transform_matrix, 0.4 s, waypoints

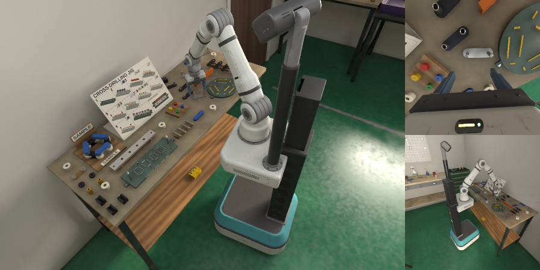R 491 -219 84, 0 -1 -100, -69 -73 1, 84. Base. Camera -179 896 1136, 34 -57 -75, -90 -43 -8
matrix: 0.728 -0.686 -0.002 0.491 -0.686 -0.728 -0.005 -0.219 0.002 0.005 -1.000 0.084; gripper: 0.084
base: 0.000 0.000 0.000

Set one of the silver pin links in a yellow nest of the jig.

matrix: 0.682 -0.731 -0.003 0.503 -0.731 -0.682 -0.004 -0.256 0.000 0.005 -1.000 0.078; gripper: 0.081
base: 0.001 0.000 0.000
